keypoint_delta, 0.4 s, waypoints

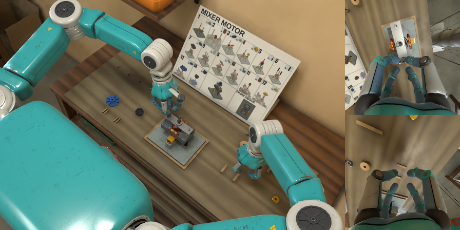R 281 913 406, 0 100 0, -89 0 -46, 32, tips 0 -22 124, 22 0 123, 0 23 123, -23 0 123. L 37 854 580, 20 96 -17, -16 -14 -98, 21, tips 0 17 123, 17 0 122, 0 -18 123, -19 0 123. Base. Camera 1034, 5 84 54, 100 -6 0

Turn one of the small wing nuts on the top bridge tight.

R500499500505500502496501499t500500500i500500500m500500500r500500500 L500500500538494509462506491t500502500i502500501m500500500r499500500 B500500500
